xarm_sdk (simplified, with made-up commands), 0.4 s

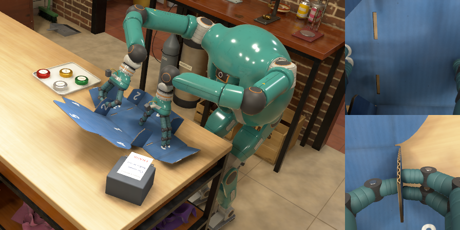R 690 -122 858, 57 0 -82, 2 -100 1, 0, tips 0 -10 129, 12 5 130, -12 5 131. L 593 69 818, 18 2 -98, 0 -100 -1, 126, tips 0 74 146, 12 -74 146, -12 -73 147. Base. Camera 1459 979 1716, -61 -58 -54, -75 64 15
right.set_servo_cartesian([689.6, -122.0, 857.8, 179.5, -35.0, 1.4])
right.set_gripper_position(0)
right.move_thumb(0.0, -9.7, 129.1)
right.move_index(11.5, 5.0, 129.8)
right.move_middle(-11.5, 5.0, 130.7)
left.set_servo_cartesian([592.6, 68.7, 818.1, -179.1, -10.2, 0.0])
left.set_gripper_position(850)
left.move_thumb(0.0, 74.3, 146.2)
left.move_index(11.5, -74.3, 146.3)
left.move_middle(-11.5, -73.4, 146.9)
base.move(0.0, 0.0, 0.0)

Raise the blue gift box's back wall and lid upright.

right.set_servo_cartesian([656.0, -122.6, 846.6, 179.2, -26.4, 1.8])
right.move_thumb(0.0, 6.3, 116.7)
right.move_index(11.5, -8.8, 120.9)
right.move_middle(-11.5, -8.7, 120.7)
left.set_servo_cartesian([592.1, 70.0, 798.9, -175.2, -9.5, -0.4])
left.set_gripper_position(783)
left.move_thumb(0.0, 67.8, 148.7)
left.move_index(11.5, -74.2, 146.4)
left.move_middle(-11.5, -70.7, 147.8)
base.move(-0.1, 0.0, 0.0)
